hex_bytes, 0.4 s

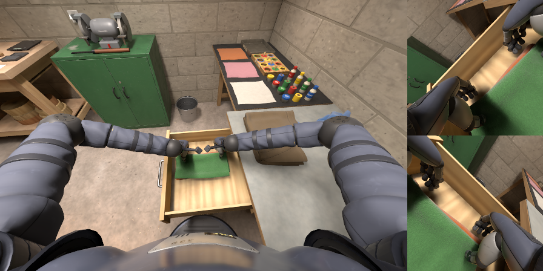R 84 660 386, 2 100 -10, -24 10 97, 47, tips 15 15 124, 21 78 125, 4 77 125, -13 77 122, -28 80 109. L -100 659 367, -1 100 -10, -9 -10 -99, 47, tips 15 -15 125, 21 -77 125, 4 -77 126, -13 -78 122, -27 -79 109. Base. Head 0 53. Camera 1367, 0 80 61, 100 0 0

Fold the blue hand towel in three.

7FF8537E880080C7FF8268008008008008008008008008008008008008008008007F67BA7F081F81780182F800800800800800800800800800800800800800800800800800800800800
